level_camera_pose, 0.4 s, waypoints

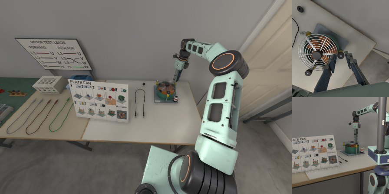R 261 558 633, 0 100 -1, 73 1 68, 35. Base. Camera 711, 0 79 62, 100 0 0
R565639408500600499573501568035 B500500500

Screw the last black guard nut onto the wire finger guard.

R560631398494600501534501594044
